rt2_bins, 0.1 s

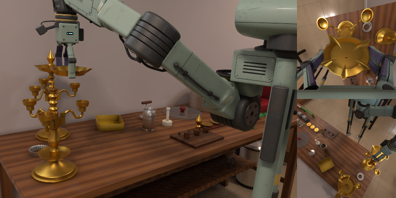R 689 213 322, 0 0 -100, 86 -52 0, 110. Base. Camera 42 813 467, 49 -84 -24, -85 -52 6

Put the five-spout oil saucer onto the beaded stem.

0 128 128 126 128 129 129 65 128 128 128
